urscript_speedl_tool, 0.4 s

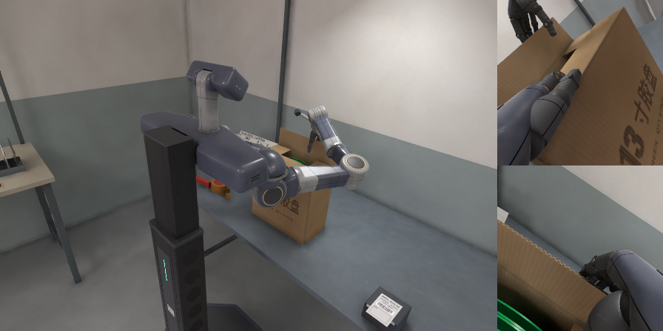R 316 574 1302, -12 98 19, 62 -8 78, 74, tips 15 2 124, 21 92 126, 4 92 125, -12 92 122, -27 93 108. L 67 691 1319, 34 94 -4, -93 34 11, 30, tips 55 -103 75, 27 -143 96, 5 -153 102, -18 -144 99, -40 -123 86. Base. Camera 996, 1 46 89, 100 -2 0

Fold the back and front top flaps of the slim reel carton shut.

speedl(in_tool([0.010, -0.122, 0.039, -0.09, 0.01, -0.01]), a=5) # right
rq_move(84) # right
set_thumb([0.000, 0.000, 0.000]) # right
set_index([0.000, 0.000, 0.000]) # right
set_middle([0.000, 0.000, 0.000]) # right
set_ring([0.000, 0.000, 0.000]) # right
set_little([0.000, 0.000, 0.000]) # right
speedl(in_tool([0.000, 0.000, 0.000, 0.00, 0.00, 0.00]), a=5) # left
rq_move(182) # left
set_thumb([0.000, 0.000, 0.000]) # left
set_index([0.000, 0.000, 0.000]) # left
set_middle([0.000, 0.000, 0.000]) # left
set_ring([0.000, -0.002, 0.000]) # left
set_little([0.000, 0.000, 0.000]) # left
set_base([0.000, 0.000, 0.000])
